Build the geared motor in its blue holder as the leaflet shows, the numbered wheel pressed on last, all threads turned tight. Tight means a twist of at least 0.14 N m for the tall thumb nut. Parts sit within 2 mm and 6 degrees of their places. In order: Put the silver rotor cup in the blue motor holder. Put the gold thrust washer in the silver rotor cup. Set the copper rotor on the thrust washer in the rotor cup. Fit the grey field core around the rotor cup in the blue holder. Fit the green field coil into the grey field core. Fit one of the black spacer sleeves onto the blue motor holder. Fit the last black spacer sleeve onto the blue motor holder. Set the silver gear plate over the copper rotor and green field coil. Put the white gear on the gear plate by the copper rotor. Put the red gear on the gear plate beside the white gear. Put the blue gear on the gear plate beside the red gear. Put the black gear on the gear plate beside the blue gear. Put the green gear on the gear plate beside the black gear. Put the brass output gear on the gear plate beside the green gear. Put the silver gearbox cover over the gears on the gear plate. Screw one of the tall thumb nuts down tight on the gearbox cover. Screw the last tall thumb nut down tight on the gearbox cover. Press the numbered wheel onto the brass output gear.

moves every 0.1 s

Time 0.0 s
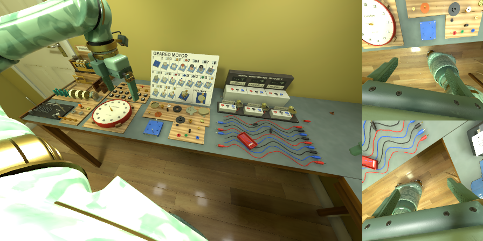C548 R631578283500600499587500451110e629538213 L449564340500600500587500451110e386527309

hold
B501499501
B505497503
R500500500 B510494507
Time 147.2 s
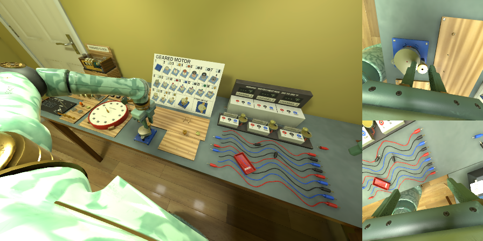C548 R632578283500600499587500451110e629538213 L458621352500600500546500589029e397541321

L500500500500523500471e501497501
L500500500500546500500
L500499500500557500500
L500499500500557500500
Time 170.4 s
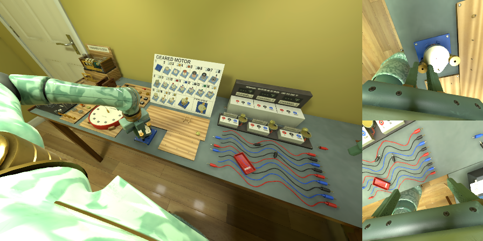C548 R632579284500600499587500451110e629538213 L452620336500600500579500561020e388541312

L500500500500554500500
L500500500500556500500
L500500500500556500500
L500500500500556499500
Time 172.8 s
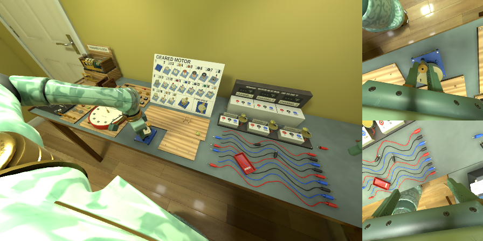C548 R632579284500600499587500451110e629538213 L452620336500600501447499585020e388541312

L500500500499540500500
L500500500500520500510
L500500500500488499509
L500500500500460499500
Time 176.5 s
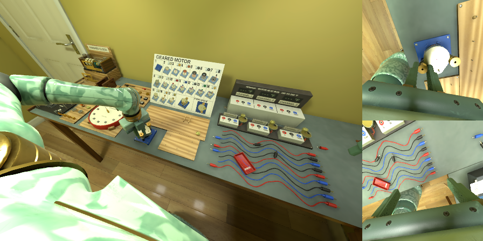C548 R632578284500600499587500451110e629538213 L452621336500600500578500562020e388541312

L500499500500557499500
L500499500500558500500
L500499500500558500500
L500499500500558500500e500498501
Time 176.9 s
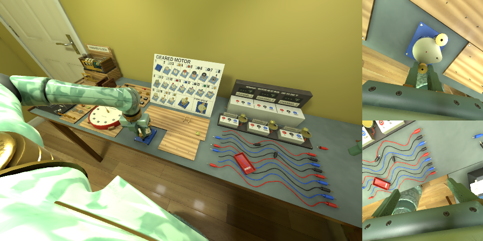C548 R632578284500600499587500451110e629538213 L452621336500600500599500485020e388541312

L499499500500557500500
L499499500500557500500
L499499500500557499500
L499499500500558499500
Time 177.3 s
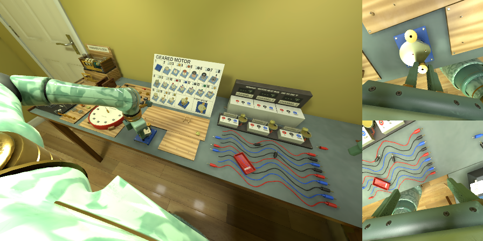C548 R632579284500600499587500451110e629538213 L452621336500600500556500417020e388541312

L499499500500558500500
L499499500500558500500
L499499500500557500500e500497501
L499499500500557500500
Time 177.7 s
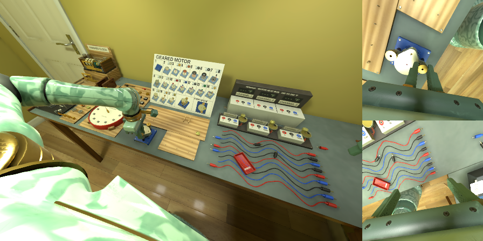C548 R632579284500600499587500451110e629538213 L452621336500600500477500403020e388541312

L499499500500557500500
L499499501500558500500
L499499501500558500500
L499499501500557500500
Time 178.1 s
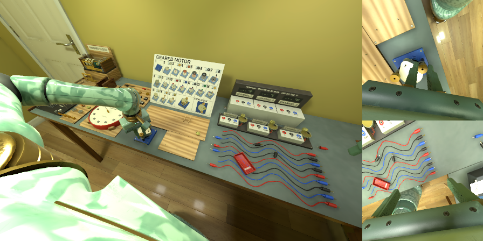C548 R632579284500600499587500451110e629538214 L452621336500600500413500450020e388541313

L499499501500555499500
L499499501500542499500
L499499501501528500500
L499499501501521500500
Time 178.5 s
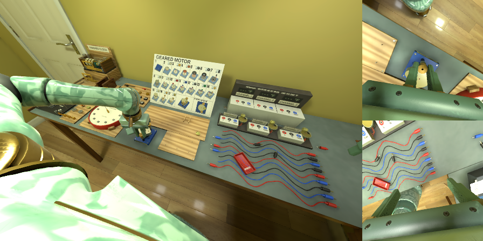C548 R632579284500600499587500451110e629538214 L452621336500600500400500510020e388542312

L499499501501519500500
L500499501500519500500
L500499501500521500500
L500499501501534499500
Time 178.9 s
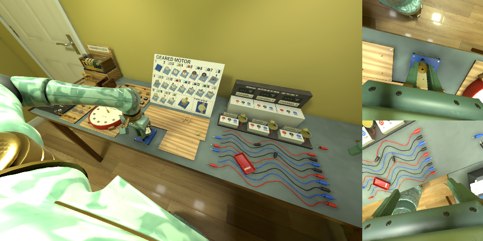C548 R632579284500600499587500451110e629538214 L452621336500600500406500534020e388542312

L500499501501548499500e500498500
L500499501500555499500
L500499501500554500500
L500499501500541500500
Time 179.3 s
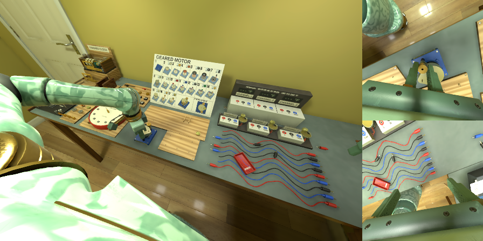C548 R632579284500600499587500451110e629539214 L452621336500600500455500589020e388542312

L500499501500521500510
L500499500500488500509
L500499500500460500500
L500500499500445500500
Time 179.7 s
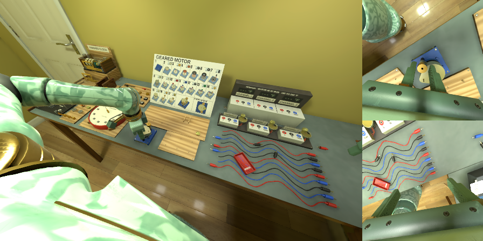C548 R632579284500600499587500451110e629538213 L452621336500600500448500586029e388542312

L499500499500442500500
L500499500500442500500
L500499500500443500500e500497501
L500500499500443500500
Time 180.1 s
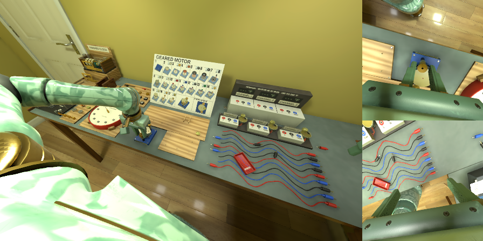C548 R632579284500600499587500451110e629539213 L452621336500600500402500520029e388542312

L500500500500442500500
L499500499500442501500
L500499500500443501500
L500499500500443500500
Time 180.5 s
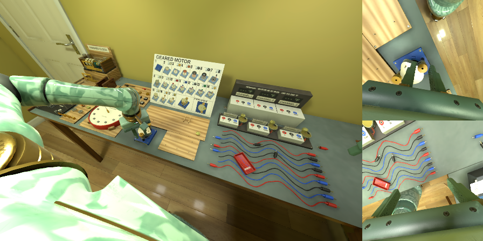C548 R632579284500600499587500451110e629538213 L452621336500600500419500442029e388541312

L500500500500443500500
L499500499500442500500
L500499499500443500500
L500499500500442500500e500497501
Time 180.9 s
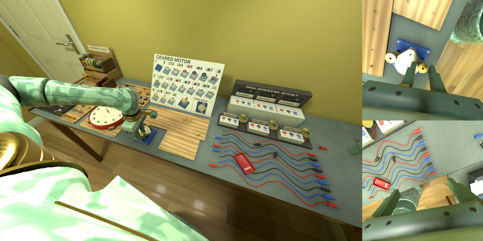C548 R632579284500600499587500451110e629538213 L452621336500600500487500401029e388542312

L500500500500443501500
L500500500500443500500
L500500499500443500500
L500499499500442500500
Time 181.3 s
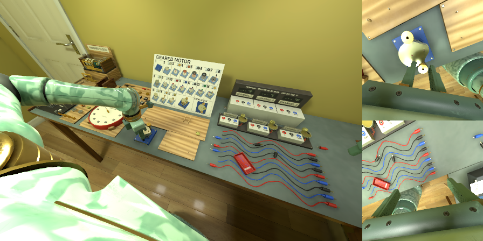C548 R632579284500600499587500451110e629539213 L452621336500600500564500423029e388541312

L500499500500443500500
L500500500500443500500
L499500500500442500500
L499500499500442500500
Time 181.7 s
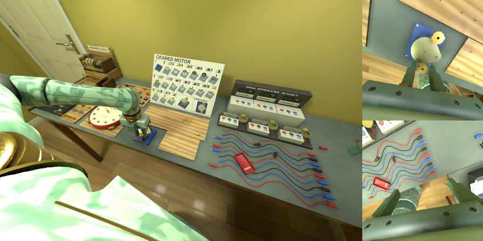C548 R632579284500600499587500451110e629538213 L452621336500600500600500495029e388542312

L500499499500443500500e501496502
L500499500500443500500
L500499500500446500500
L500501499500460500500
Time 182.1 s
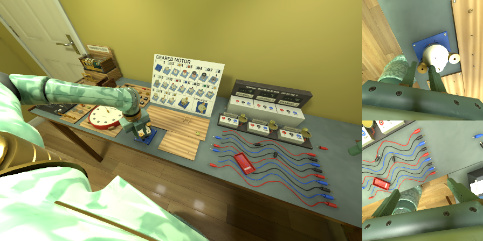C548 R632579284500600499587500451110e629538213 L452621336500600500573500568029e388541312

L500500500500476500500
L500500500500489500500
hold
hold
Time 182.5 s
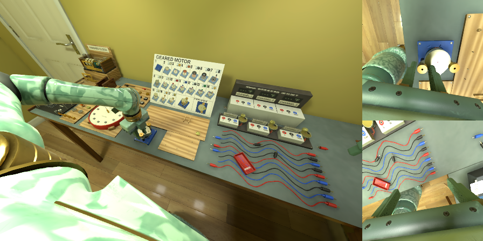C548 R632579284500600499587500451110e629539213 L452621336500600500556500583029e388541313

hold
hold
L500499500500523500471
L500499500500546500500
L500499500500557499500
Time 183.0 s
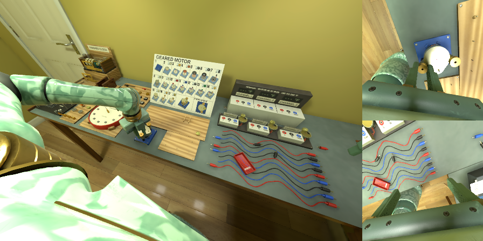C548 R632579284500600499587500451110e629538213 L452621336500600500579500562020e388541313

L500499500500557499500
L500499500500557500500
L500499500500558500500
L499499500500558500500
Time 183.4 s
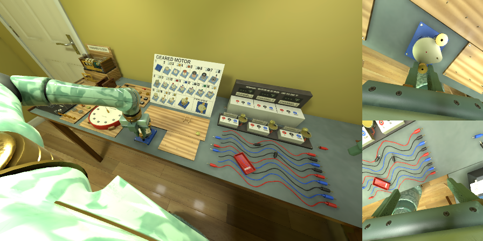C548 R632579284500600499587500451110e629538213 L452621336500600500599500484020e388541312

L499499500500557500500
L499499500500557500500e500497501
L499499500500558499500
L499499500500558499500
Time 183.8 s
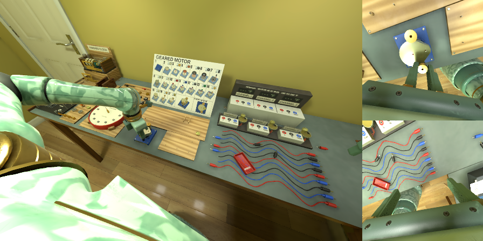C548 R632579284500600499587500451110e629538213 L452621336500600500556500417020e388541313

L499499500500557500500
L499499500501557500500
L499499500501557500500
L499499500500558500500
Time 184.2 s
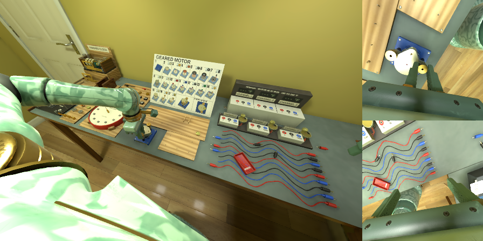C548 R632579284500600499587500451110e629539213 L452621336500600500478500403020e388542312

L499499500500558500500
L499499500500557500500
L499499501500557500500
L499499501501558500500e500497501
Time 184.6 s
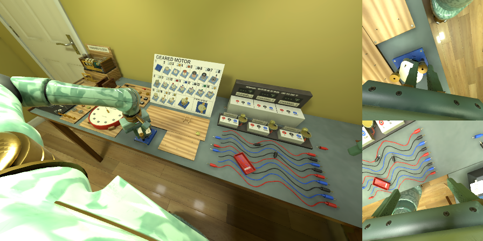C548 R632579284500600499587500451110e629539213 L452621336500600500414500450020e388542312

L499499501501558500500
L499499501500557500500
L499499501500557500500
L499499501500558499500
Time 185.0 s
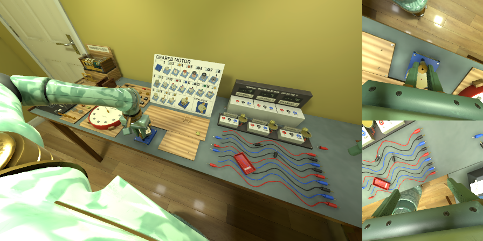C548 R632579284500600499587500451110e629538213 L452621336500600500404500530020e388541312

L500499501501558499500
L500499501501557499500
L500499501500554500500
L500499500500540500500
